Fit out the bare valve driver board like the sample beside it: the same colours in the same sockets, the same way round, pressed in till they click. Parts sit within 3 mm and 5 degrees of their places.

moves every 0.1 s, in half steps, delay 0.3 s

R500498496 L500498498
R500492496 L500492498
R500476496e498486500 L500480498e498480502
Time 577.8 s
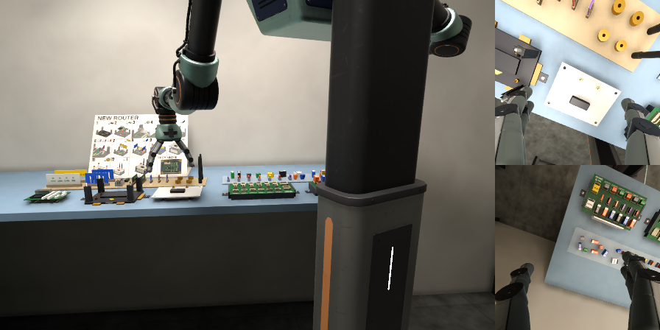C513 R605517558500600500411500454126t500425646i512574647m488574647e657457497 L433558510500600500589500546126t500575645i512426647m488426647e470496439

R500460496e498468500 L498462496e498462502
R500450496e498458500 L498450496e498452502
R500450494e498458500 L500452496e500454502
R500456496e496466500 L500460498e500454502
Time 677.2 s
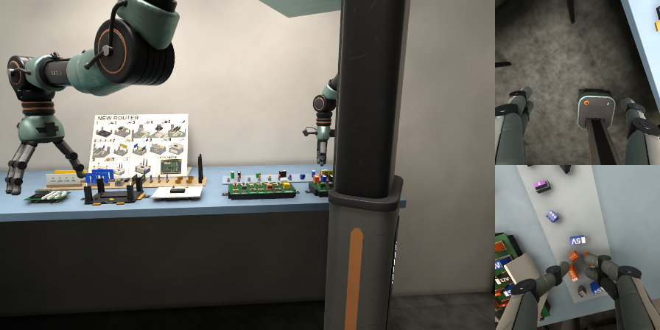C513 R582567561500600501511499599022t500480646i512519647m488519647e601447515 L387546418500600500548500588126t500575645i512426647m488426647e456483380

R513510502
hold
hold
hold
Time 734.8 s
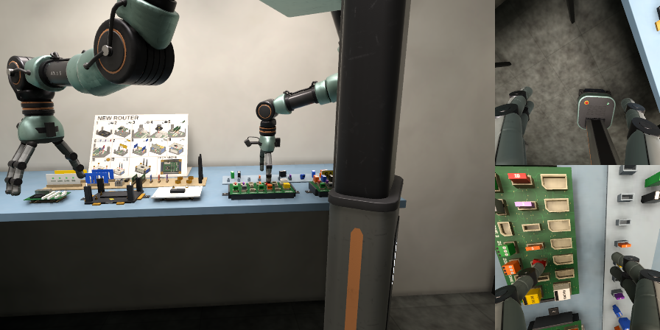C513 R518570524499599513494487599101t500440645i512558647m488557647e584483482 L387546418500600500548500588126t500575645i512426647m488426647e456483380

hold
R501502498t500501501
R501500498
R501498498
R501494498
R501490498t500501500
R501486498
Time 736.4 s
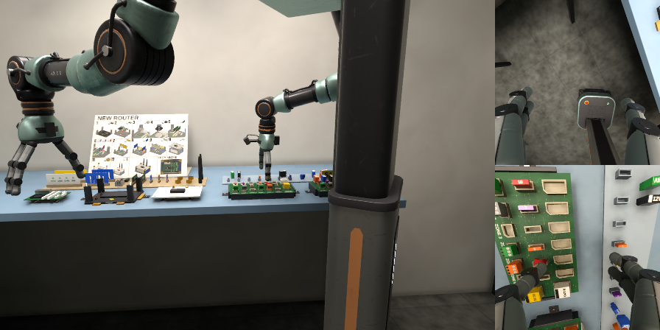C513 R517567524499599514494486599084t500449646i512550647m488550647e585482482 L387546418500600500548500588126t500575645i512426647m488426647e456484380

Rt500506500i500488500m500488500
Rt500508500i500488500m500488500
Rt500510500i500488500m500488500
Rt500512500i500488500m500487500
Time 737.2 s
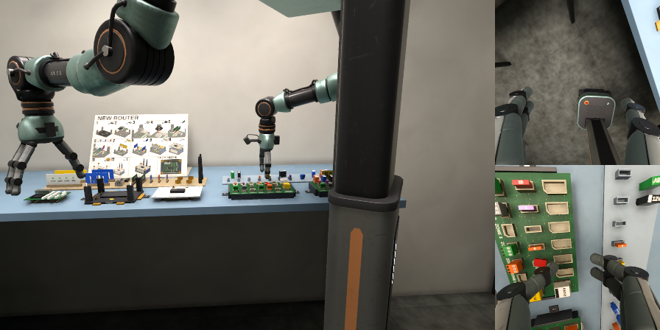C513 R518567524499599514494486599040t500467646i512523647m488523647e585482482 L387546418500600500548500588126t500575645i512426647m488426647e456483380

Rt500504500i500497500m500498500
Rt500504499i500498499m500498499
Rt500508498i500496499m500496499
Rt500501500i500499500m500499500
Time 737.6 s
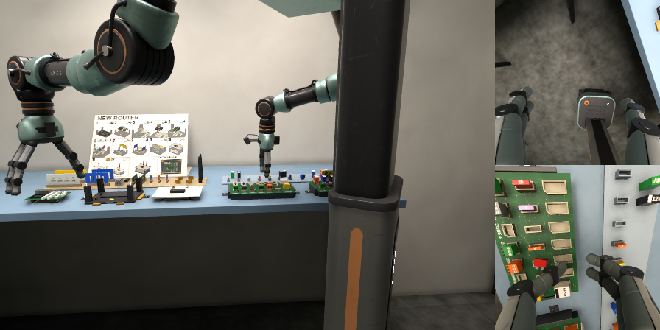C513 R517567524499599514494486599027t500475646i512520647m488519647e585482482 L387546418500600500548500588126t500575645i512426647m488426647e456484380

R501496498t500504499i500497499m500497499
R501494498t500499501i500502501m500502501
R501492498
hold
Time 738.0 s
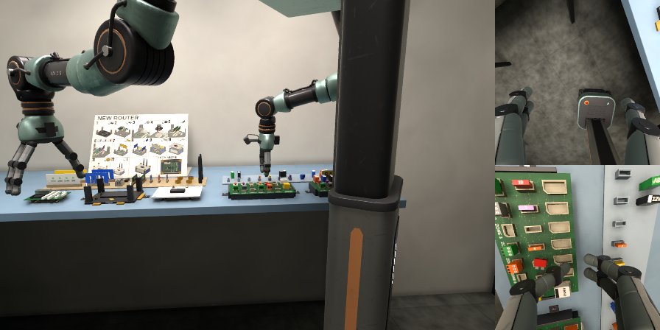C513 R517567524499599514494486599019t500481645i512517646m488516646e585482482 L387546418500600500548500588126t500575645i512426647m488426647e456484380

R502496497
R502498494m500501500
R500498493499500502500
R498498489
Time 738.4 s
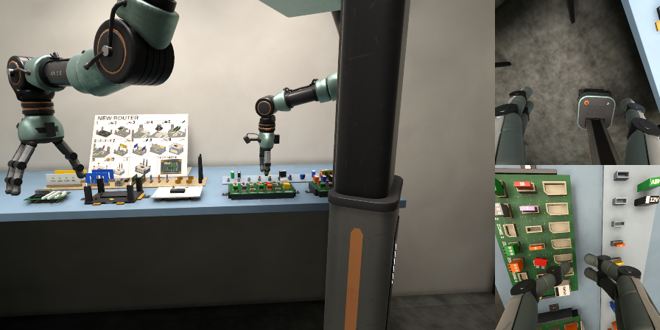C513 R517566524499599514494486599021t500480645i512518647m488518647e586482483 L387546418500600500548500588126t500575645i512426647m488426647e456484380

R500498487497500500500
R501498483496500502500
R499498482495500504500
R499498479493500502500
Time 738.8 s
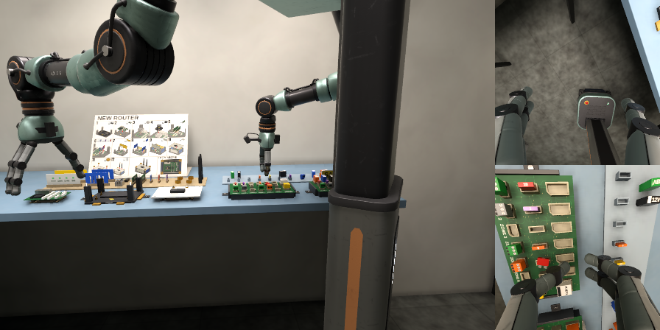C513 R517566523498599514494486599021t500480645i512519647m488518647e586482482 L387546418500600500548500588126t500575645i512426647m488426647e456484380

R498498476494500501500
R499498474493500502500
R499498474493500502500
R500498477493500502500
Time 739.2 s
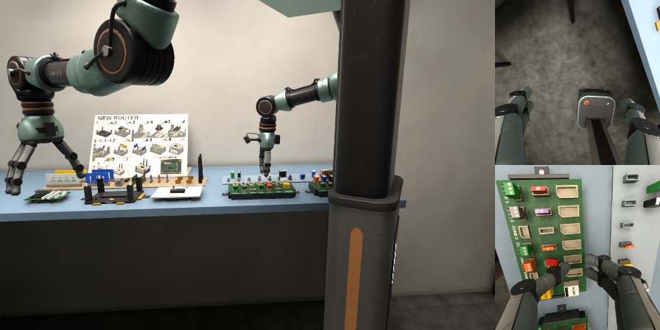C513 R517566519497600509494490599021t500480645i512519647m488518647e587482480 L387546418500600500548500588126t500575645i512426647m488426647e456483380

R500500477
R500500480496500502500
R499500482496500502500
R500502487496500502500
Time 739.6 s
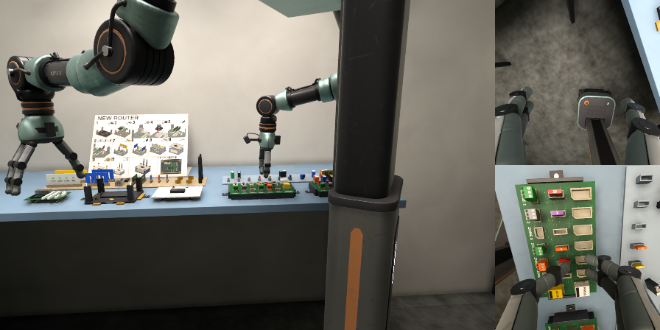C513 R517566514495600505495495600021t500480645i512519647m488518647e588482479 L387546418500600500548500588126t500575645i512426647m488426647e456483380

R498504489
R502504491497500500500
R500504493
R501504496
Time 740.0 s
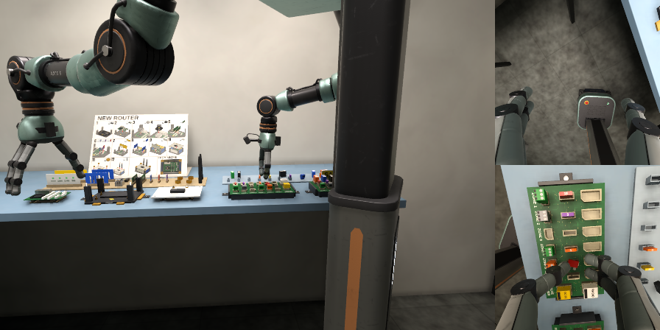C513 R516567511494600502495497600021t500480645i512519647m488518647e588482477 L387546418500600500548500588126t500575645i512426647m488426647e456483380

hold
R501500498
hold
hold
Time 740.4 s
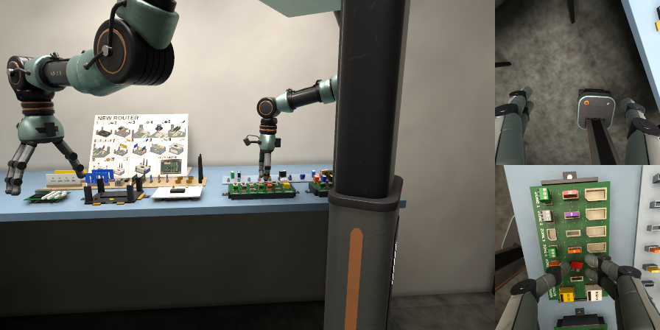C513 R516568510494600501495498600021t500480645i512519647m488518647e587483476 L387546418500600500548500588126t500575645i512426647m488426647e456483380

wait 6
R501500498500496500500
R501502498499492502500
R501506498499490502500
R503510500500490500500
R500514500
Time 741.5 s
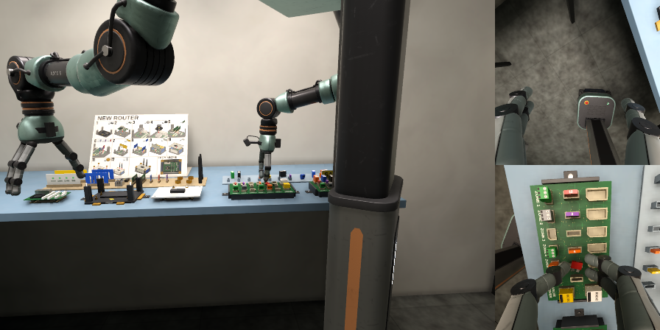C513 R516569510494600501492499600021t500480645i512519647m488518647e587483477 L387546418500600500548500588126t500575645i512426647m488426647e456483380

R498514499500498500500
R500514497
R501512498
R501508498
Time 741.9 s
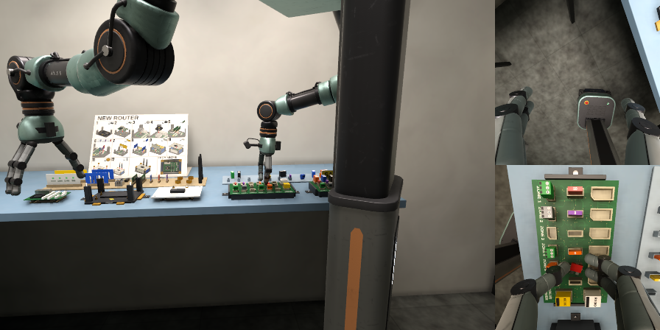C513 R516572510494600500487499599021t500480645i512519647m488518647e585484476 L387546418500600500548500588126t500575645i512426647m488426647e456483380

R501504498
hold
R501500498
Rt500505500i500495500m500495500
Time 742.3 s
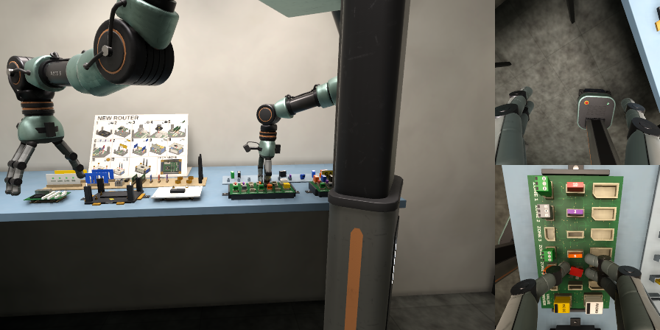C513 R516574510494600500487499599021t500480645i512519647m488518647e584484475 L387546418500600500548500588126t500575645i512426647m488426647e456483380

hold
hold
Rt500503499i500497499m500498499
Rm500498499
Rt500504499i500497499m500496499
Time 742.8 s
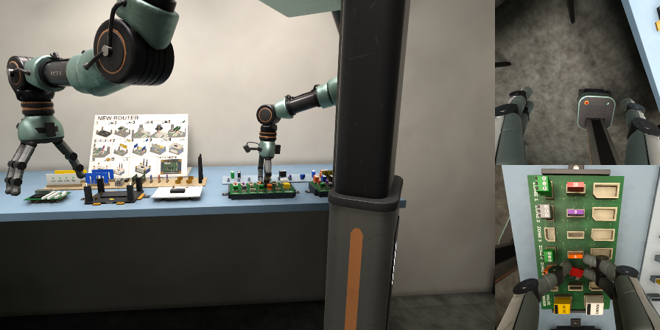C513 R516574510494600500487499599015t500483646i512515647m488515647e584484475 L387546418500600500548500588126t500575645i512426647m488426647e456483380

Rt500504499
hold
hold
hold
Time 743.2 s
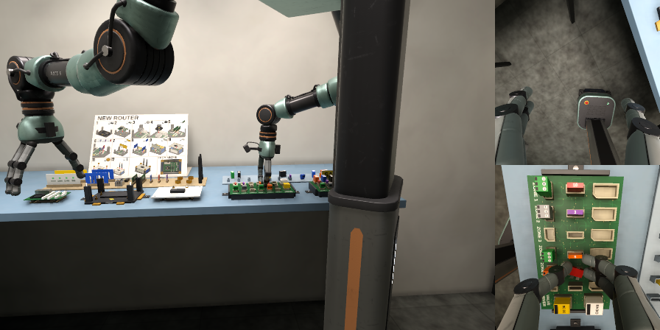C513 R516574510494600500487499599013t500484645i512514646m488515647e584484475 L387546418500600500548500588126t500575645i512426647m488426647e456483380

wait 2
R501498498
R503496500
R503496500500504500500
R503496500500512500500
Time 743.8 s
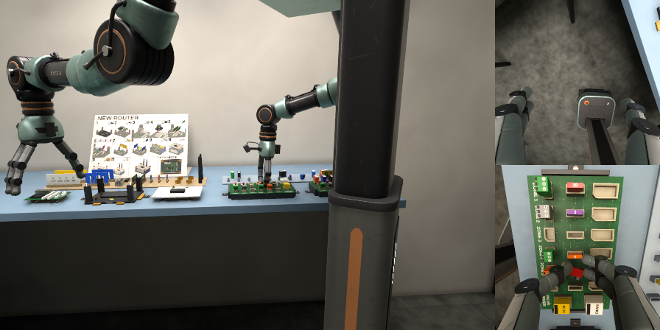C513 R516574510494600500487499599013t500484645i512514646m488515647e584484475 L387546418500600500548500588126t500575645i512426647m488426647e456484380

R503496500500526500500
R503496500500538500500
R502498501500548500500
R503498500499552502500
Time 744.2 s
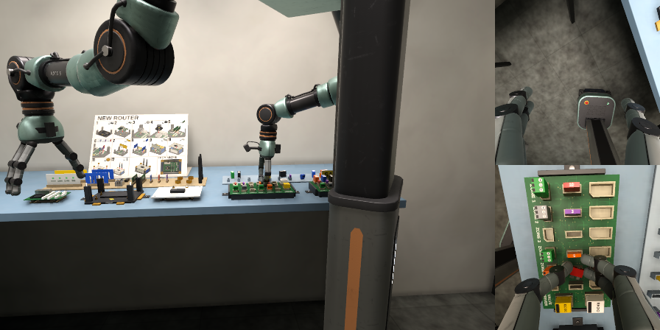C513 R516573510494600500497499600012t500485645i512513646m488515647e585484476 L387546418500600500548500588126t500575645i512426647m488426647e456484380

R504498501500552503500
R504498501502546501500
R504500501500534500500
R503498500500520500500
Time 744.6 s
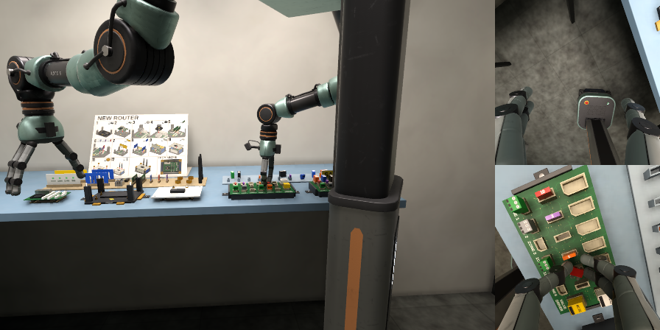C513 R517573510494600502532500595012t500485645i512512646m488515647e586484475 L387546418500600500548500588126t500575645i512426647m488426647e456483380

R501498498500508500500
hold
hold
R501498498500500500500
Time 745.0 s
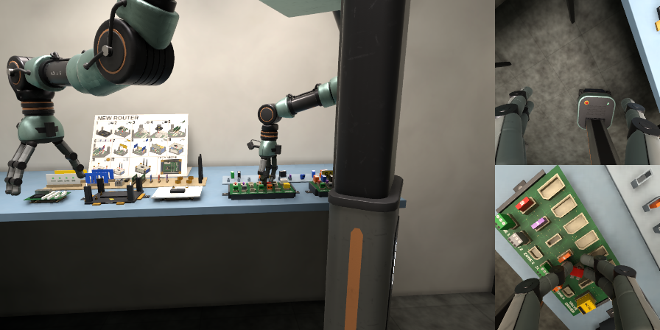C513 R517573511494600503548500588012t500485645i512512646m488515647e586484475 L387546418500600500548500588126t500575645i512426647m488426647e456483380

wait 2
R501486498t500502499m500495498
R502474501
R498476509500504500500
R492486524501510498500
R477492553500522497500
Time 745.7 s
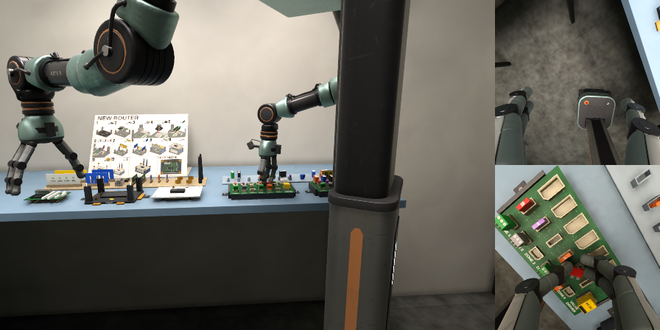C513 R517571511494600503548500588012t500485645i512512646m488515647e587483476 L387546418500600500548500588126t500575645i512426647m488426647e456483380

R465496579501534496500
R458496601501546496500
R455498609501554496500
R455498609502554494500
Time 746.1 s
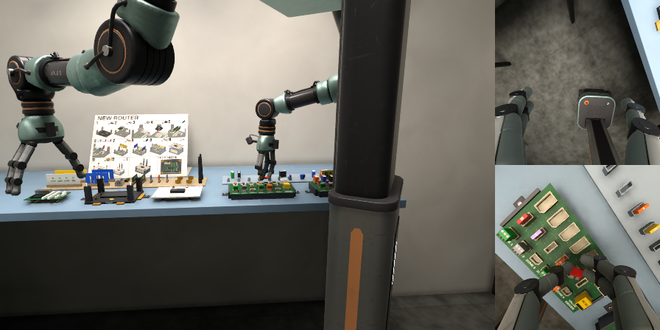C513 R514569518496600504557499582013t500484645i512512646m488515647e581484483 L387546418500600500548500588126t500575645i512426647m488426647e456483380

R458502599504548495500
R467516576504534498500
R482530547502520497500
R493530520
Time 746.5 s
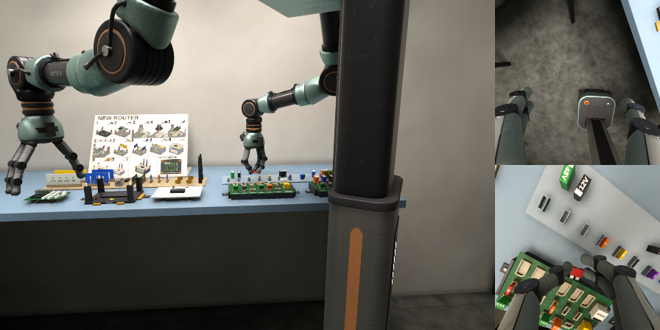C513 R504569541502600505583496556013t500484645i512512646m488515647e563486496 L386546418500600500548500588126t500575645i512426647m488426647e456484380

R496520505t500503499i500499499
R501510498502500501500
hold
hold
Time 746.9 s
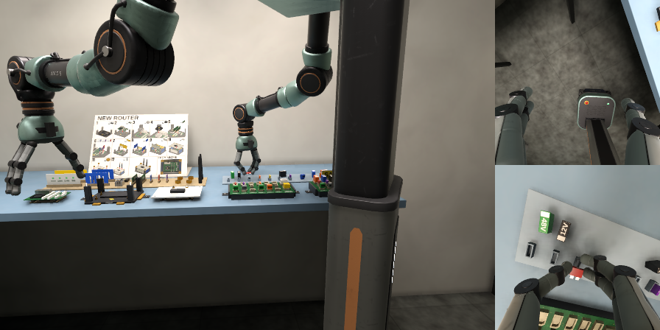C513 R500575550504600505590494544012t500484645i512512646m488515647e554486499 L387546418500600500548500588126t500575645i512426647m488426647e457484380

hold
hold
hold
hold
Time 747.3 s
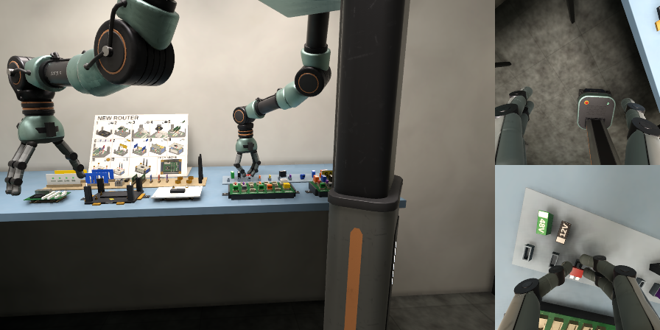C513 R500576550504600506590494544012t500484645i512511645m488515647e554486499 L387546418500600500548500588126t500575645i512426647m488426647e456484380

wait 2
R501500498
R501504498
R501506498
R501506498
R501506498
hold
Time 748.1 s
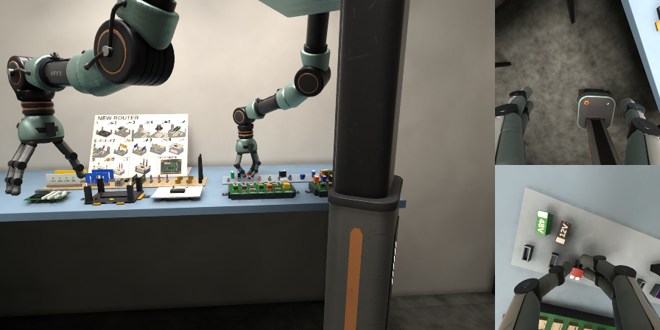C513 R500577550504600506590494544012t500484645i512511645m488515647e553486498 L387546418500600500548500588126t500575645i512426647m488426647e456484380

hold
Rt500502500m500497499
Rt500501500m500499500
Rt500499500i500501500m500501500
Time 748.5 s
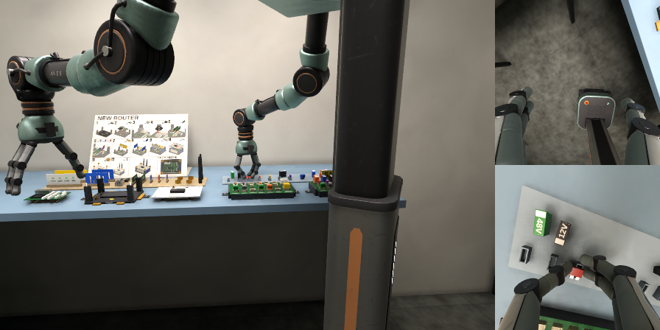C513 R500578550504600506590494544012t500484645i512511645m488515647e552486498 L387546418500600500548500588126t500575645i512426647m488426647e456484380

Rt500498500i500503500m500502500
Rt500496500i500504500m500503500
Rt500496500i500504500m500504500
Ri500504501
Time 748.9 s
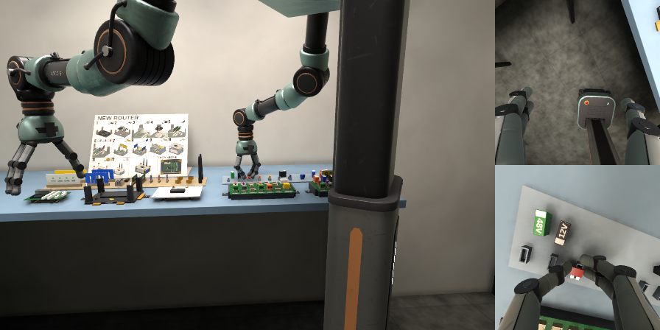C513 R500578550504600506590494544014t500483646i512512645m488516647e552486498 L387546418500600500548500588126t500575645i512426647m488426647e456484380

Ri500504501
Ri500504501
hold
R501500498497502500500
R504500498490502503500
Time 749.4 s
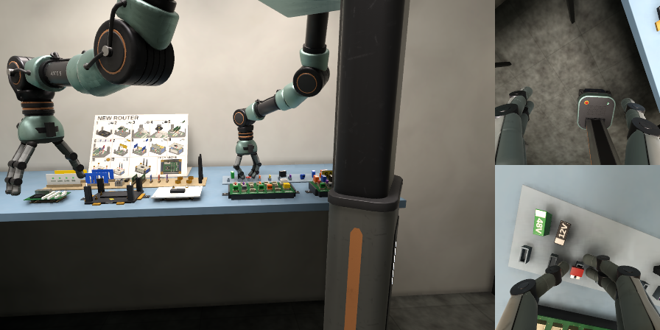C513 R500578550504600506590494544022t500479646i512517646m488520647e552486498 L387546418500600500548500588126t500575645i512426647m488426647e456484380

R504500498486502505500
R503500500485504506500
R503500500488504506500
R503498500493502502500
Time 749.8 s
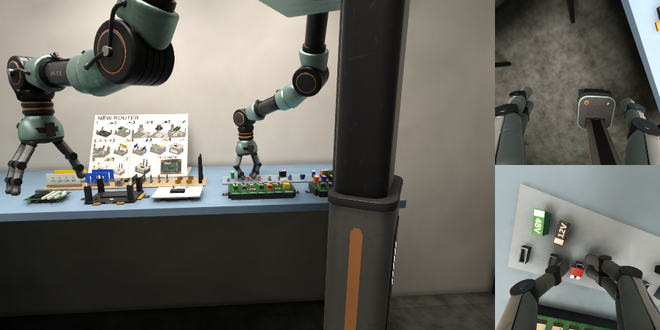C513 R501578550503600501590497543024t500479646i512519646m488520647e552485500 L387546418500600500548500588126t500575645i512426647m488426647e456484380

R500498497497500500500
hold
hold
hold
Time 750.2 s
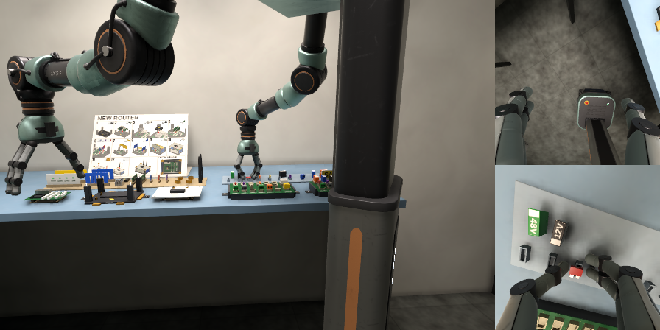C513 R501579550500600494591502542024t500479646i512519646m488520647e551484502 L387546418500600500548500588126t500575645i512426647m488426647e456484380

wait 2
R501496498500496500500
R500496497500494500500t500505500i500497501m500495500
R500498497500492500500t500506500i500496501m500494500
R500498497500492500500
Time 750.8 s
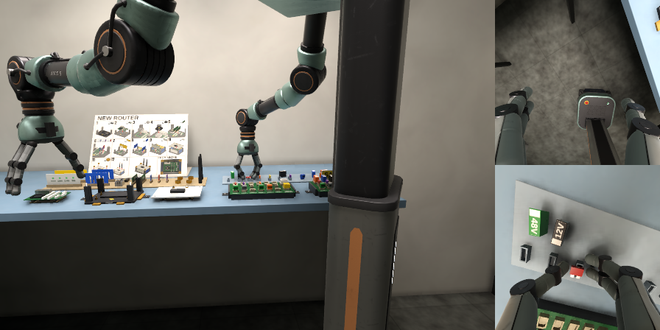C513 R501579550500600494591502542024t500479646i512519646m488520647e551484502 L387546418500600500548500588126t500575645i512426647m488426647e456484380

Rt500502499i500498499m500497499
Rt500505498i500496498m500495498
Rt500507497i500495498m500494497
hold
